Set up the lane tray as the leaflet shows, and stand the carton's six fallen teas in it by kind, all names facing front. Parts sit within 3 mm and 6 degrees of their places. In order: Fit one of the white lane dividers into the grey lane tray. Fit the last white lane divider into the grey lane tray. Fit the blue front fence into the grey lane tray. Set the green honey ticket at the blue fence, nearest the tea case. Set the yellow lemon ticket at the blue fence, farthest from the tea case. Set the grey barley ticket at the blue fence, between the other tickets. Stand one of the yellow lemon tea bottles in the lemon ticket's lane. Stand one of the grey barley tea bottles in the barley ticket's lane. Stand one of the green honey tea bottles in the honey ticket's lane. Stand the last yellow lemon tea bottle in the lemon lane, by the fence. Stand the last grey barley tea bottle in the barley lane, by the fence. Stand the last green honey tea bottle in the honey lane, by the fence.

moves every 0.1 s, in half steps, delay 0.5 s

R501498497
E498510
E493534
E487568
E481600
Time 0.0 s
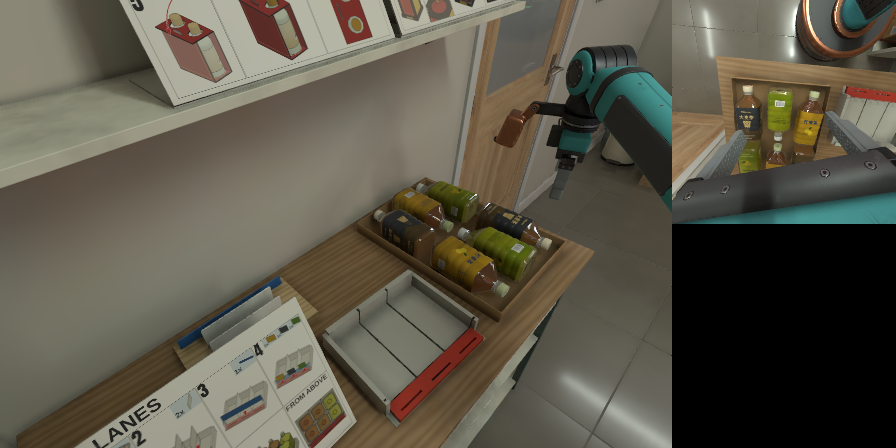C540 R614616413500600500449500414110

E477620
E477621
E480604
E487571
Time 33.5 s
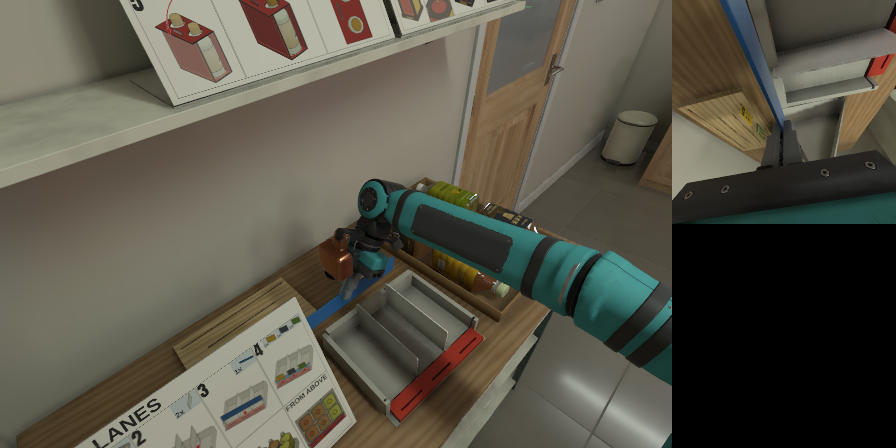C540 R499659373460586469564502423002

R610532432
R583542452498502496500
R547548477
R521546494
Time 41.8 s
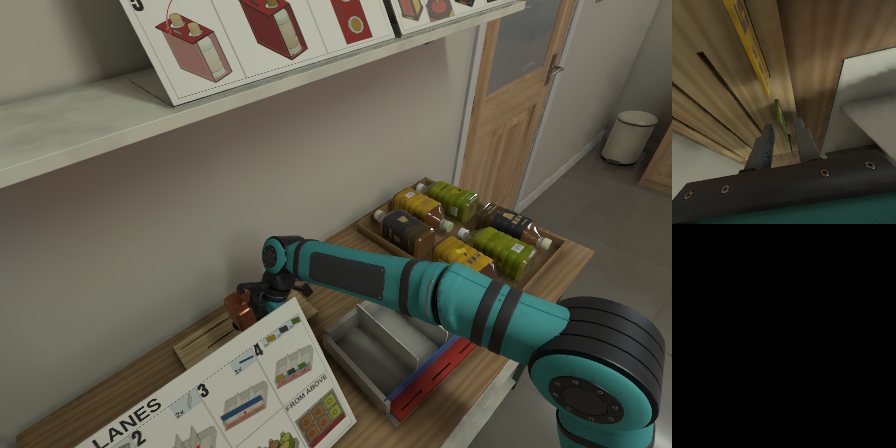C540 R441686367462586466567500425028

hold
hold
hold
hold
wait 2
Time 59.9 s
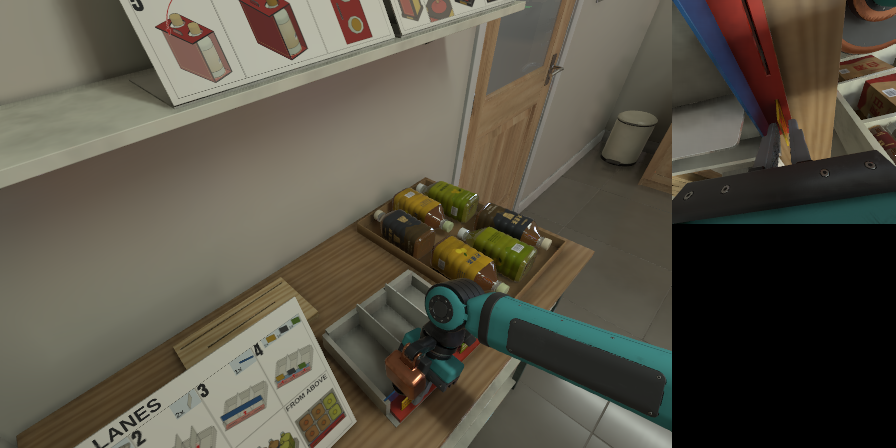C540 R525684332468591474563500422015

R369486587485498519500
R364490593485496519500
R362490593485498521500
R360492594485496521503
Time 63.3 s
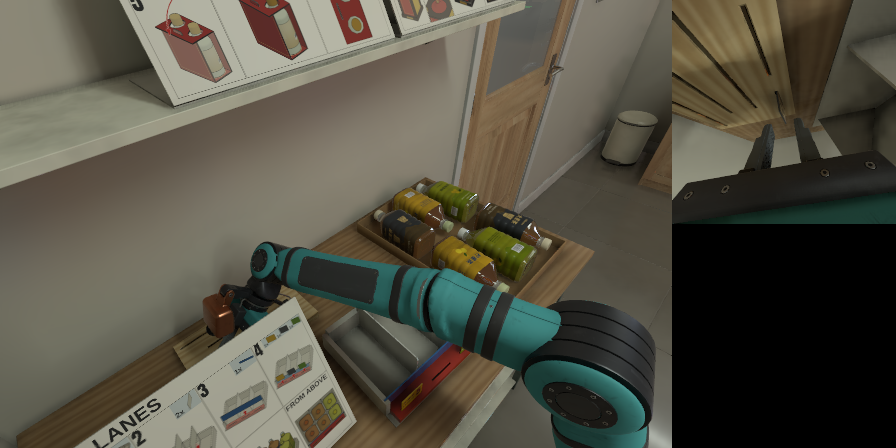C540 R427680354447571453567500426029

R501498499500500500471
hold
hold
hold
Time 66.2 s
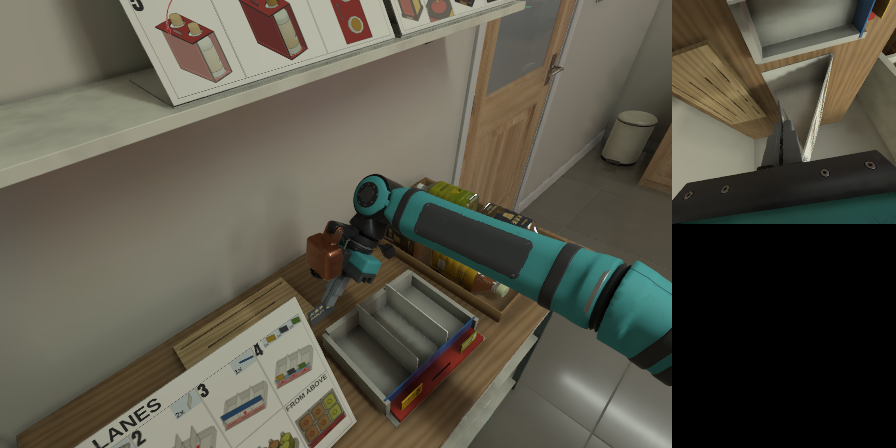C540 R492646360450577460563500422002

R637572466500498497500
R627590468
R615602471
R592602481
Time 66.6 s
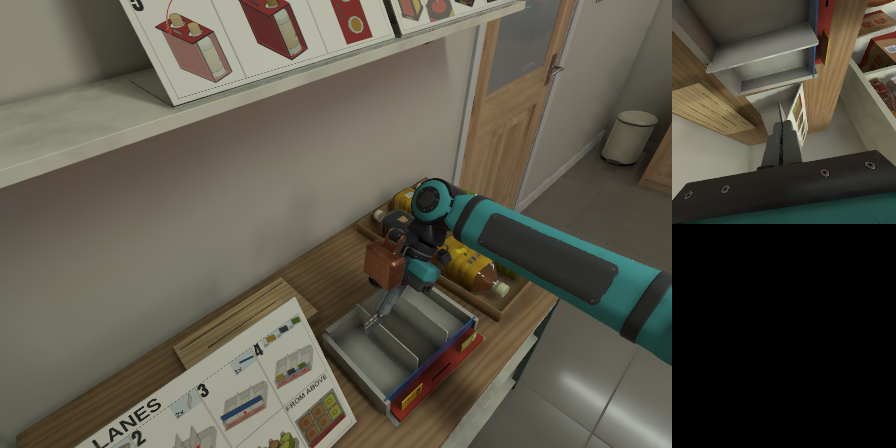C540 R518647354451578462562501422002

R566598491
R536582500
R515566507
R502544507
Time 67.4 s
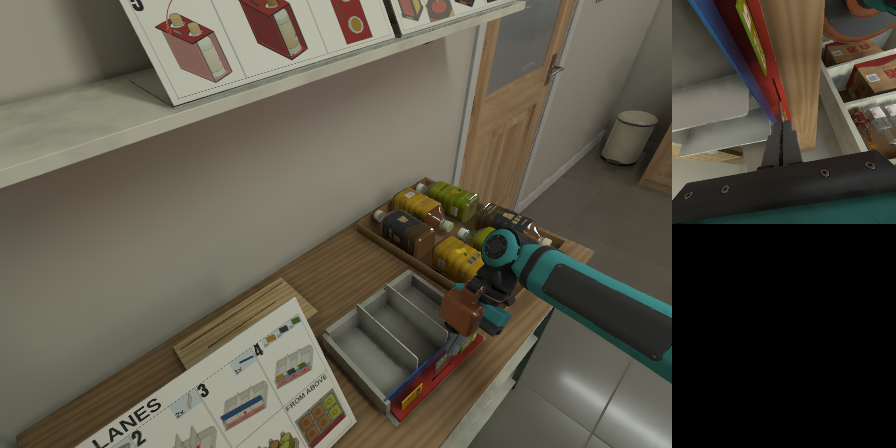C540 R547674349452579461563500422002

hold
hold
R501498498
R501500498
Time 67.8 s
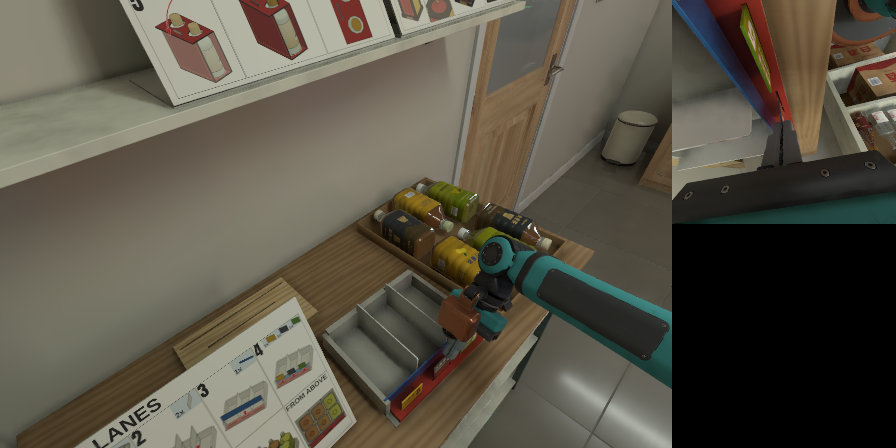C540 R547678349452579461563500422002

R503504500
R502508501
R502510501
R501510498
R501508498
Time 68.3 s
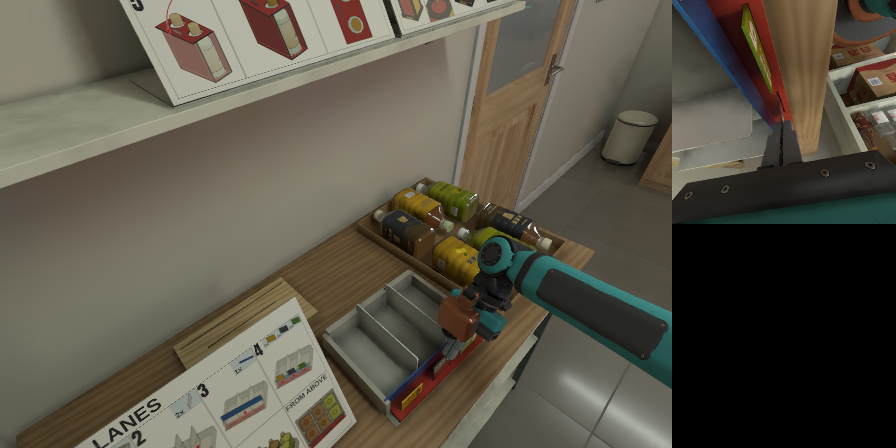C540 R547678349452579461563500422002

R501508498
R500508497
R498508496499500502500
R500506497495500506500
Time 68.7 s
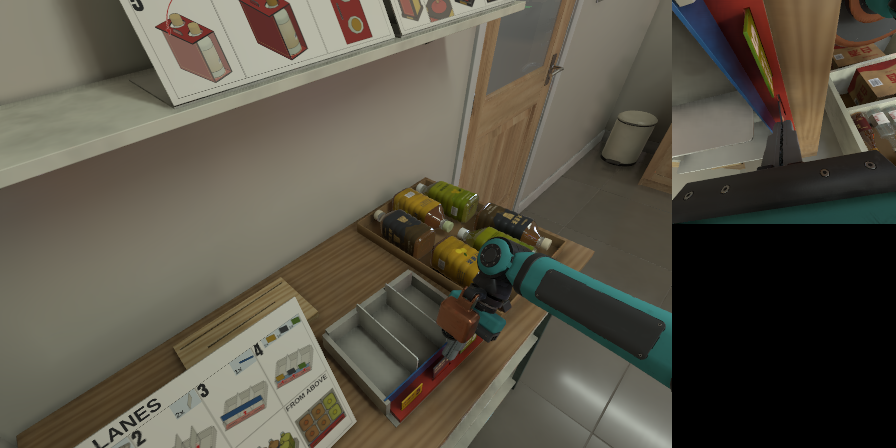C540 R547680350452579461563500422002

R501508498492500509500
R504508501490500512500
R504512501490500512500
R504512501491500511500
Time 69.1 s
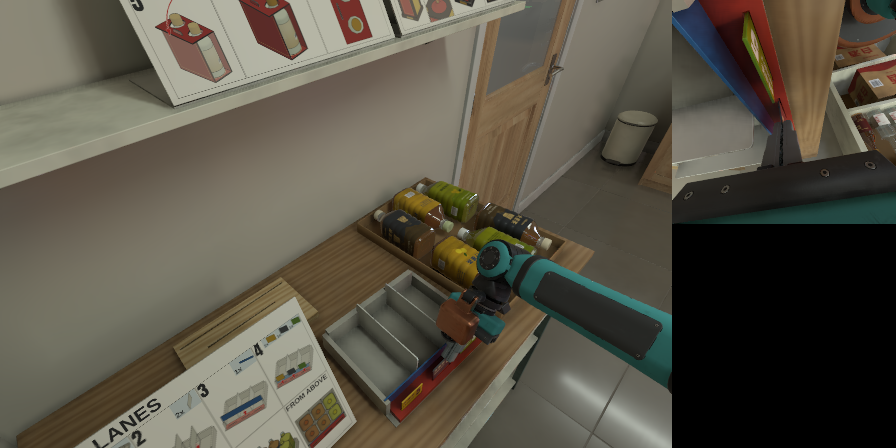C540 R547681350452579461563500422002

R503514500494500508500
R503512500
R501510498
hold
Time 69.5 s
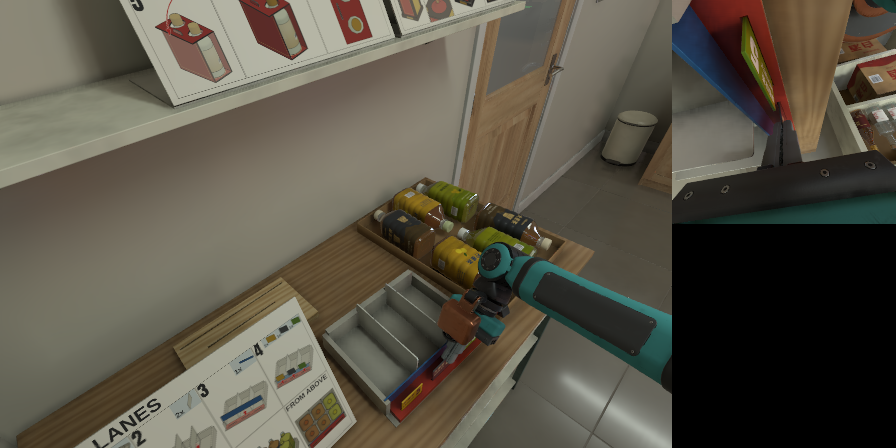C540 R547683350448574458563500422002

hold
R501504498500500500513
hold
hold
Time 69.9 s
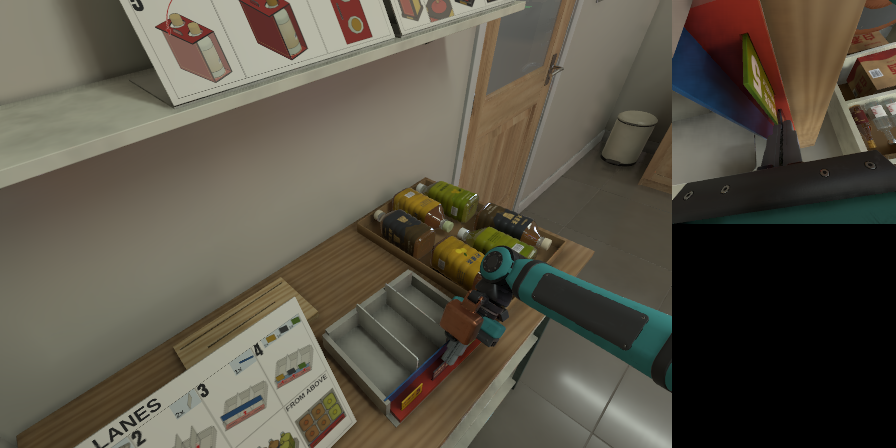C540 R547685350445571455563500422002

hold
R501494498
R501484498
R501470498
R502446501501502498500
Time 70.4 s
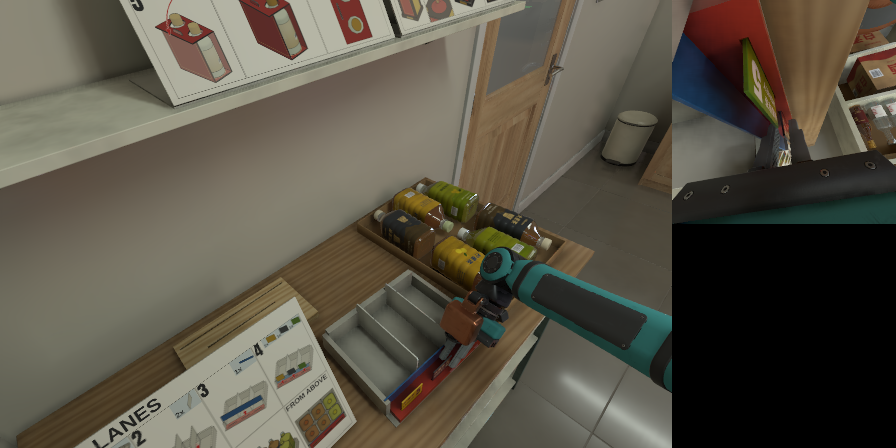C540 R547686350445570455563500422015

R502422510501506498514
R508408535503516497500
R514404567504526495531
R520410606506540492500
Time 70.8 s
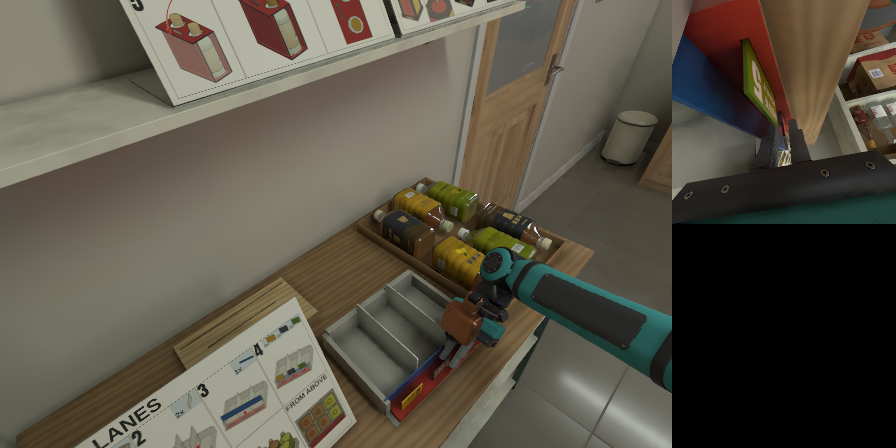C540 R547685350445571455563500422015

R527422636506552487511
R533440656507564485500
R538456671507570483500
R540474676507572483500
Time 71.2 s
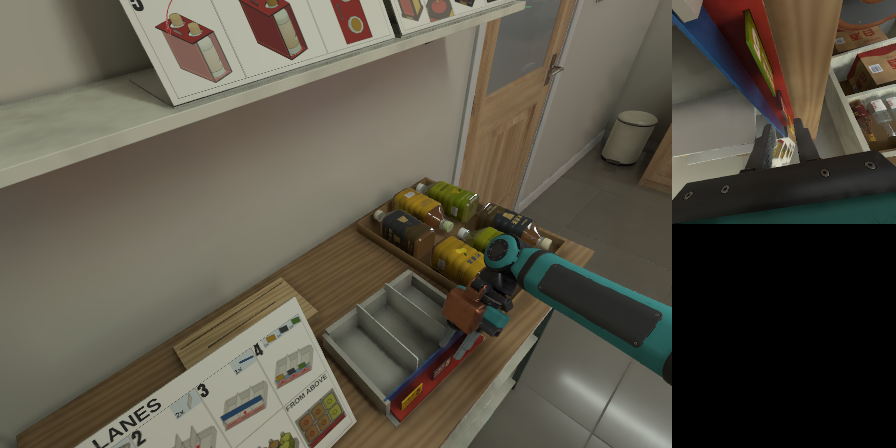C540 R548673353444572459559500419038

R544488682505574483500
R544496684503574482500
R546500683502574480500
R547504681500574480500
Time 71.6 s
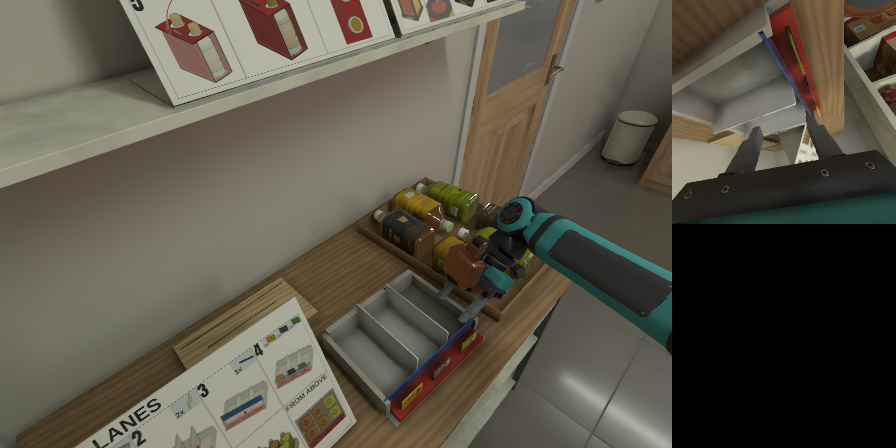C540 R553660378440578481528499404060

R547506680498576480500
R548514678496574482500
R546522674494574483500
R544532663493570485500
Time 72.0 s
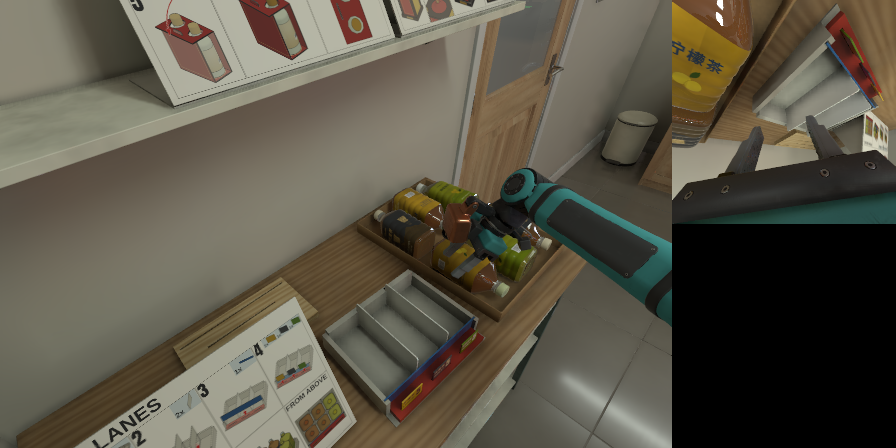C540 R559659404444583503493499400060

R540538648492564486500
R534534614495550489500
R523524581496534493500
R513512544499520496500
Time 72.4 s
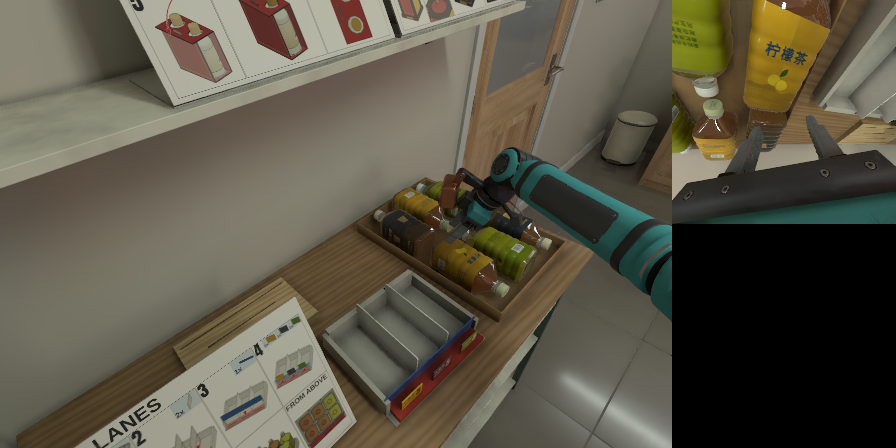C540 R566660433459589520454499411060

hold
hold
hold
hold
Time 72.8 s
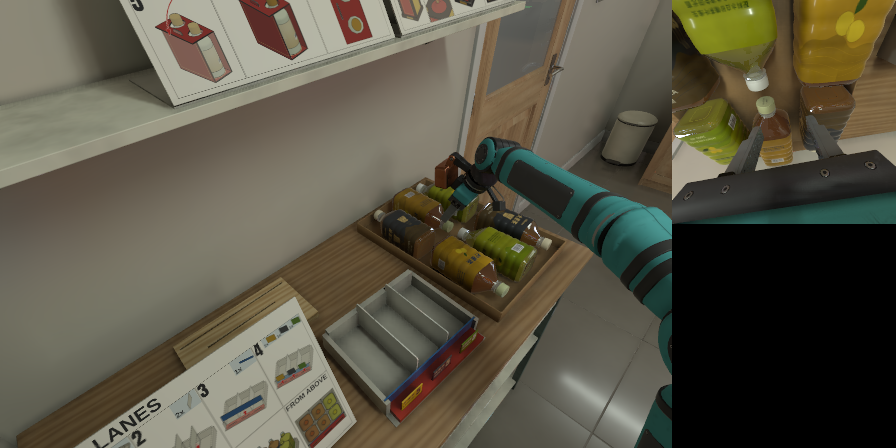C540 R572666457473592527427499432060

R501508498
R501520498
R501542498
R500562500
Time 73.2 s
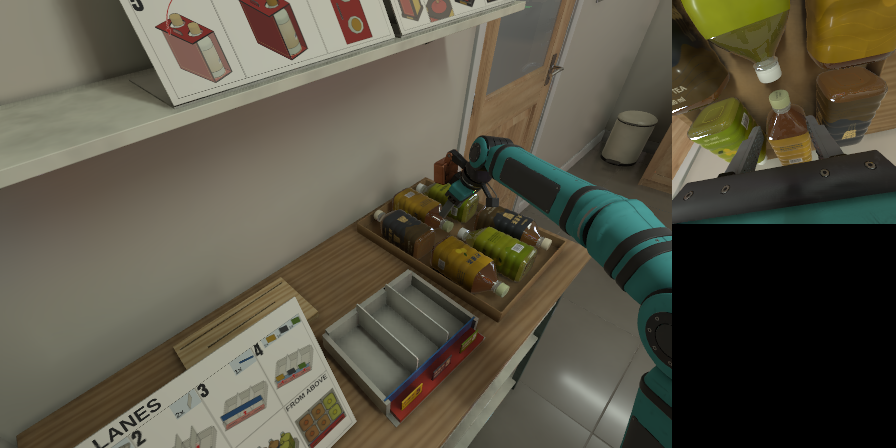C540 R573667461476593528423500436060

R498576499
R498578499
R500564497
R501546498
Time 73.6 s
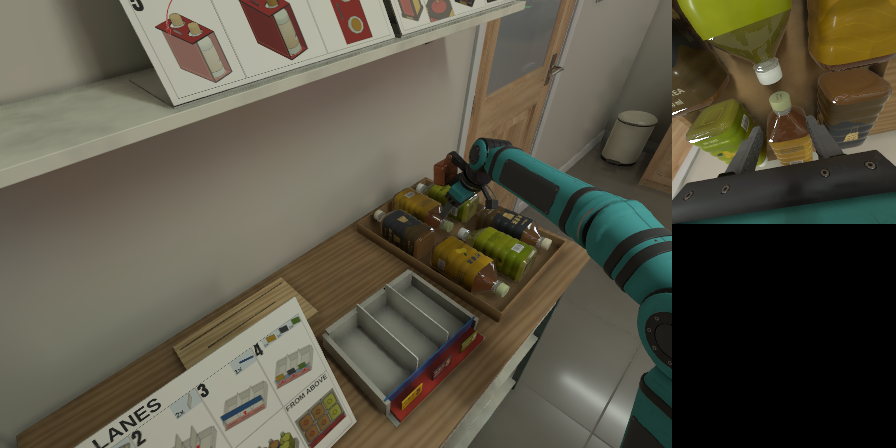C540 R574671461476593529423500436060

R501526498
hold
hold
R500496497503500500491
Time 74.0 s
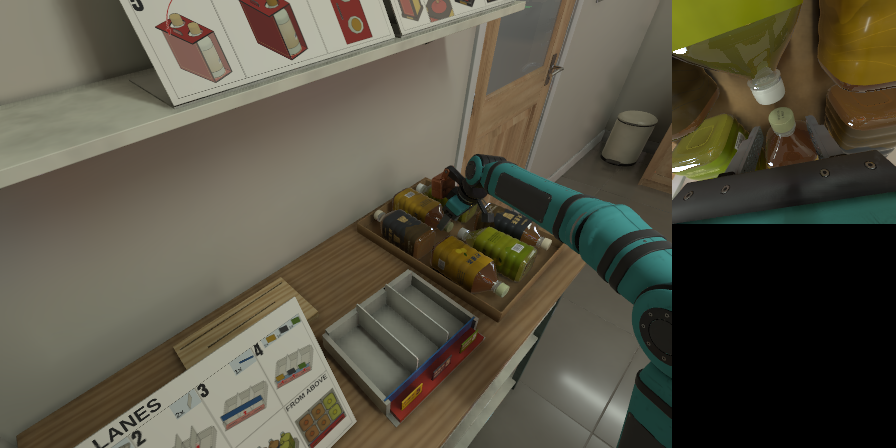C540 R573683461476593528423500436060

hold
R500496497500500500491
R501498496500500500500
R501498498500500500491
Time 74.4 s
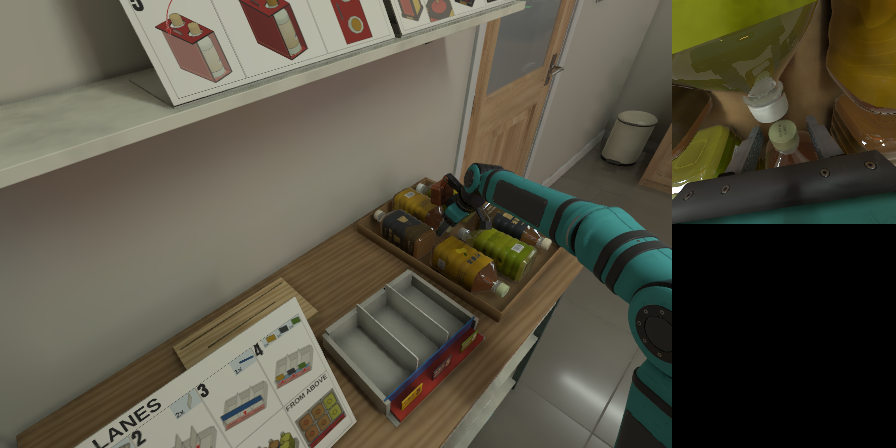C540 R573687461476593528423500436060

hold
R500496497500500500491
hold
hold
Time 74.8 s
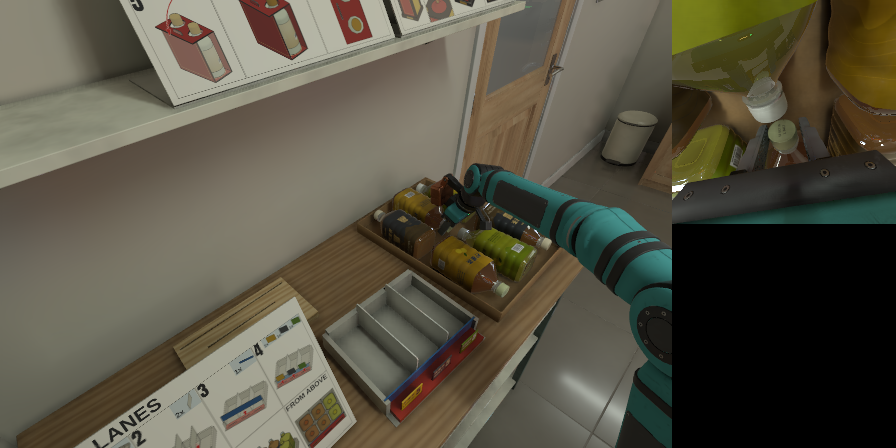C540 R573687461476593529423500436042

hold
hold
hold
hold
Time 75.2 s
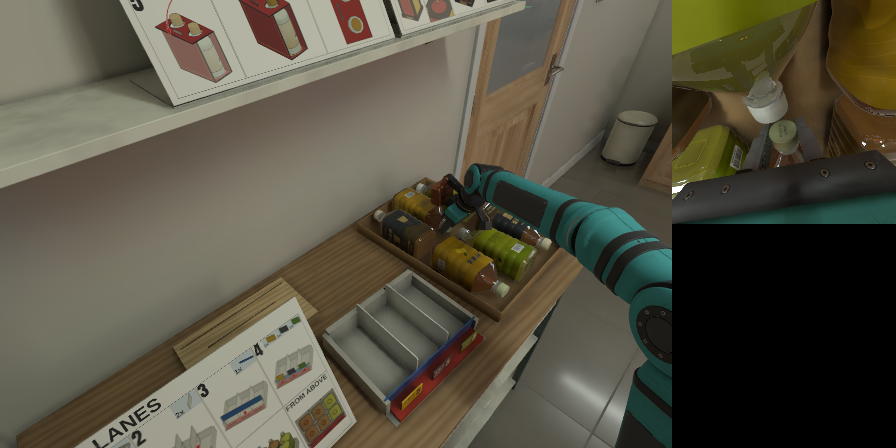C540 R573687461476593529423500436033

hold
R500490497
R500480497
R500462497
R500444497
R500422500503498503500
R499406502505500504500
R495390506506500505500
R488382511508500506500
R481380520511500509500
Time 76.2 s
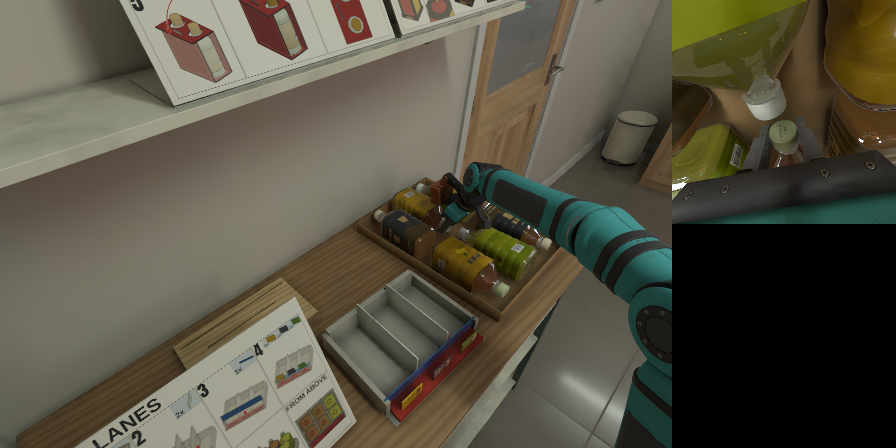C540 R573684461477593528423500436033

R470386533512500510500
R459398547515500513500
R448414561517498514500
R437436573519500515500
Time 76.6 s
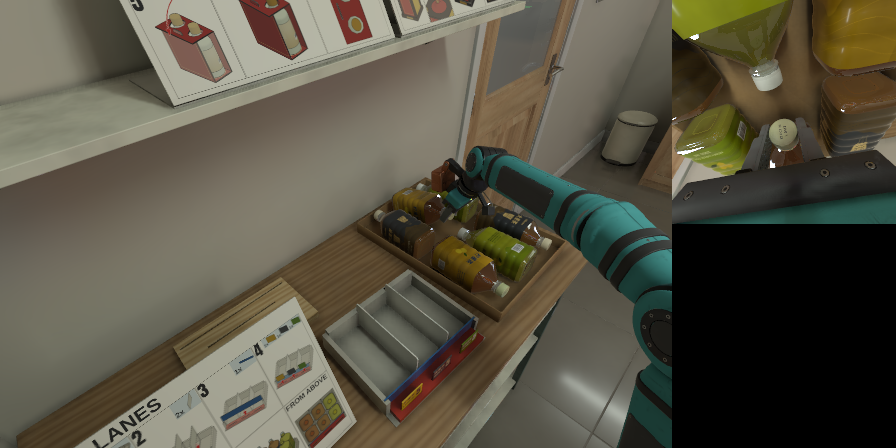C540 R572670462476592529423500437033

R432454579518500515500
R433470577517500514500
R437482573515500513500
R448486560514500511500
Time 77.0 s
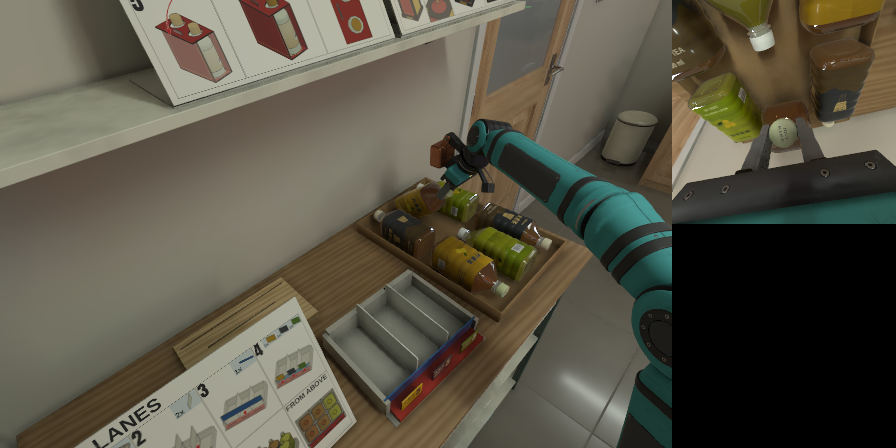C540 R567653468471589535423500436033

R456480550512500510500
R470452533
R482418519
R493380505
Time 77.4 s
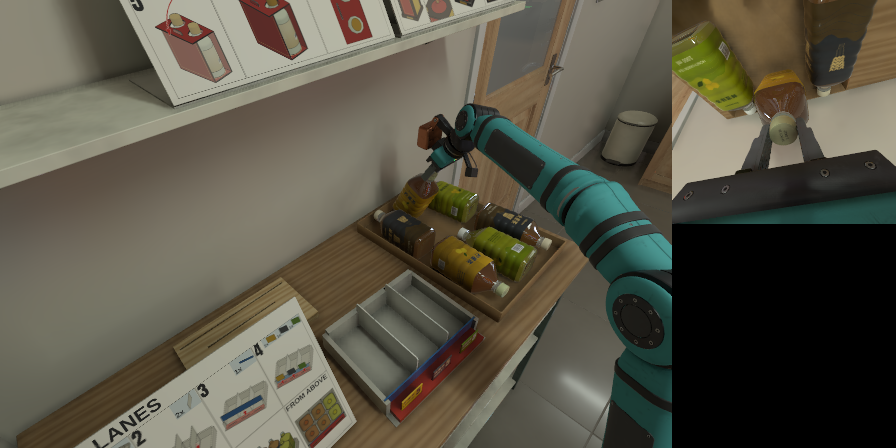C540 R557646481465584542423500436033

R500366497
R501384496503500503500
R501412496
R501448496
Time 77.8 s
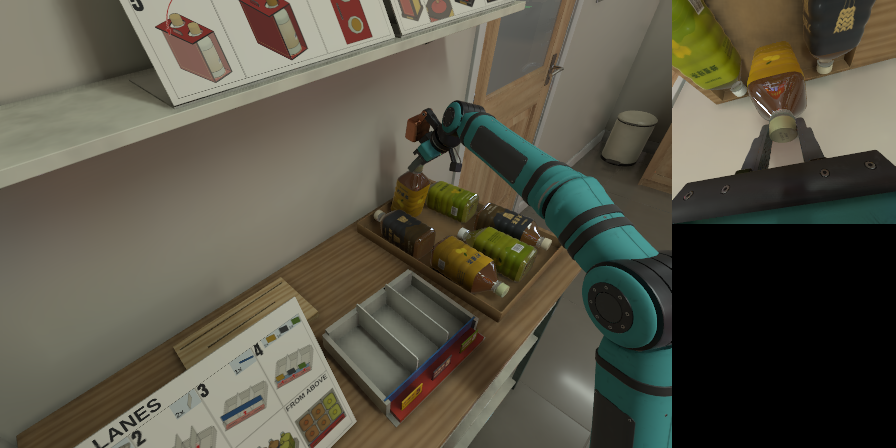C540 R550643489462580546423500436033

R503472497
hold
hold
hold
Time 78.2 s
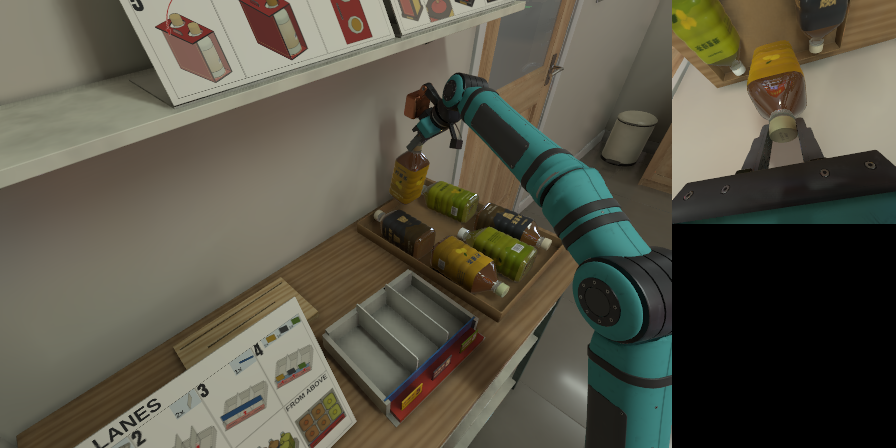C540 R549624489461580546423500436033

R495490481503494503500
R488490459502486501500
R475490421500474500500
R464490386498462499500
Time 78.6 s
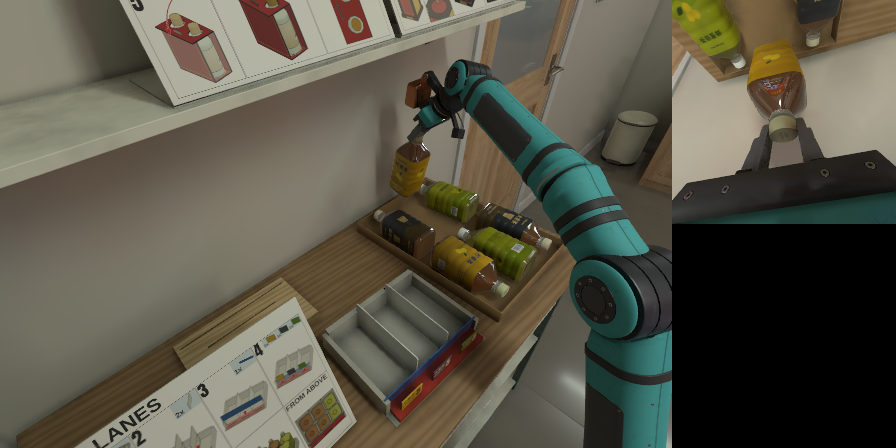C540 R549621490461580547423500436033

R454490356497450497500
R449492336496444496500
R447492326496440495500
R445494321497438495500
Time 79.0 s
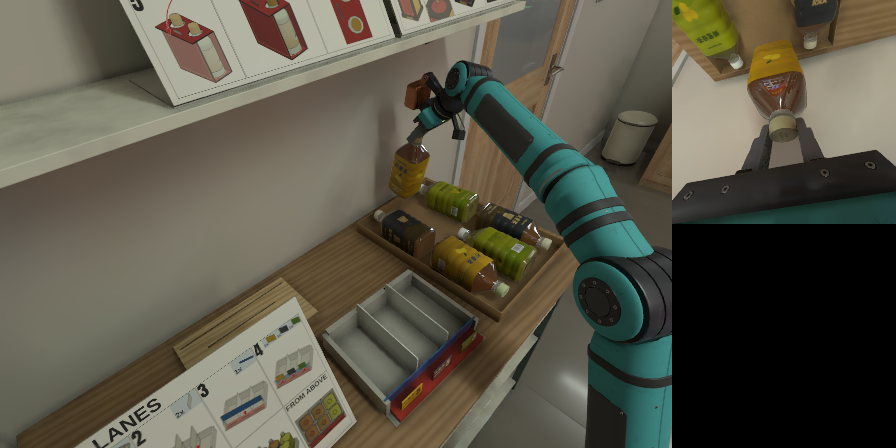C540 R548621485459579544427500432033

R446492321497438495500
R446492320497436493500
R447492321497436492500
R447494322498436492500
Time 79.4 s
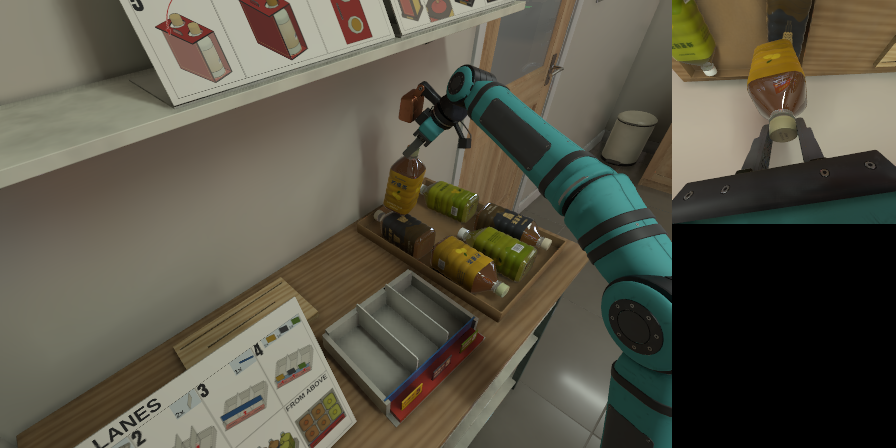C540 R539621461450582530450501414033

R450494322499438494500
R450492322499438494500
R452492322500438494500
R450492323501438492500
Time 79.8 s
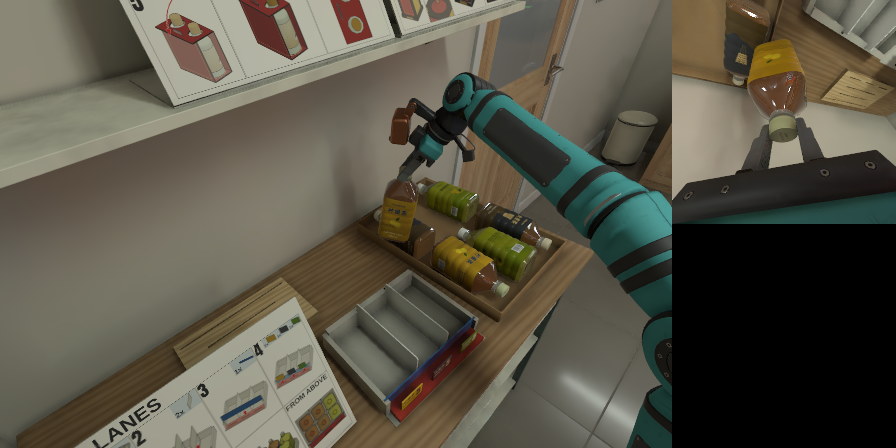C540 R530621432447584510482501402033

R451494325501438492500
R450492328502438494500
R450494342500444494500
R446496363500452496500
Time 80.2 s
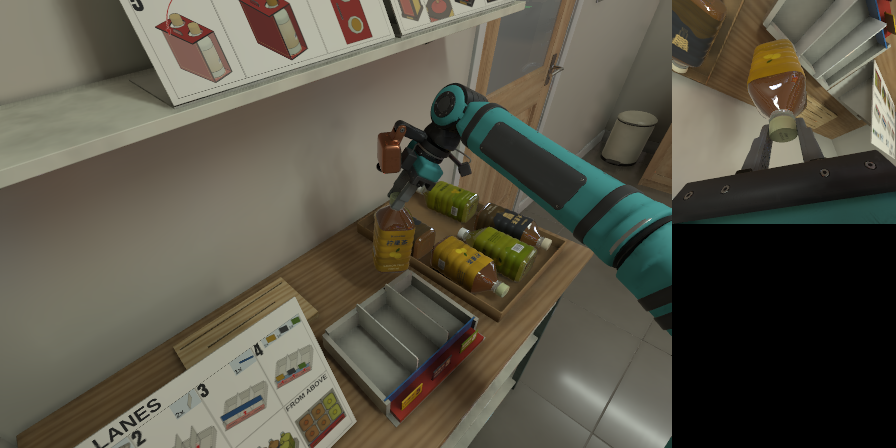C540 R522621404450586493517502401033

R442498399500466496500
R439498432501478498500
R451498462500488500500
R463498482
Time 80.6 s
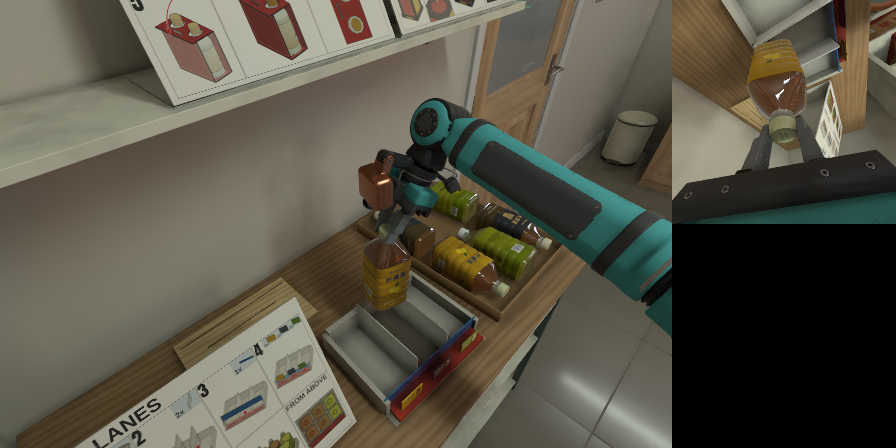C540 R513622377459589479549501413033

R481496492
hold
hold
hold
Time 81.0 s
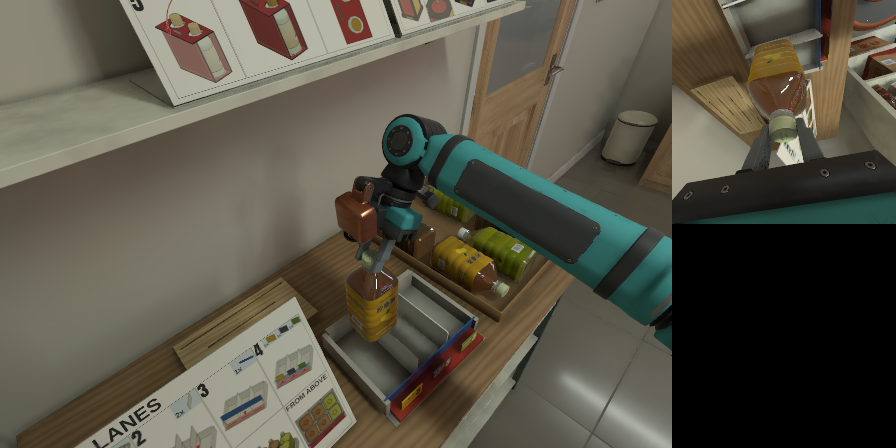C540 R504623363465590473562501422033

hold
R501492498
hold
hold
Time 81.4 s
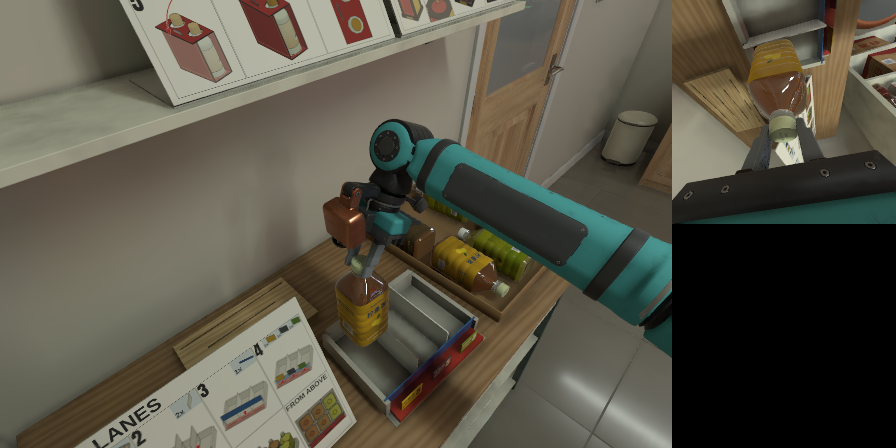C540 R501623362465589472563501422033

R503492500498500499500
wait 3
R503492497
hold
R500494497
R497494500
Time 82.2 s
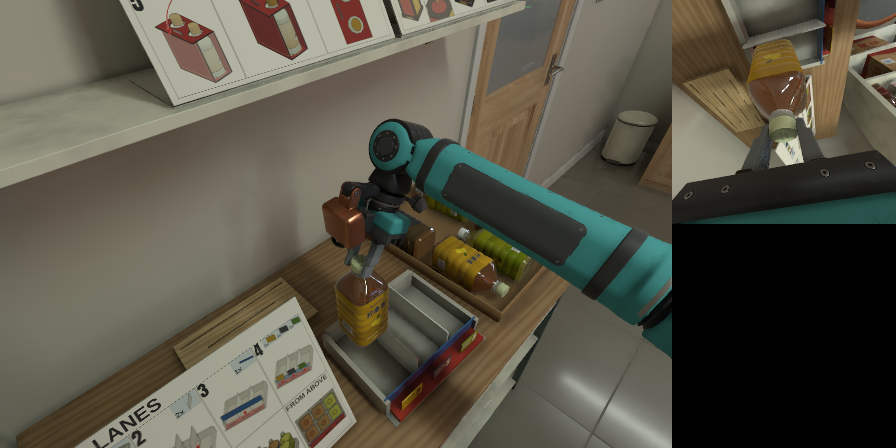C540 R501623363465589472563500422033

R492496501
R486500504
R485510503
R486524504
R492540501
R496556499
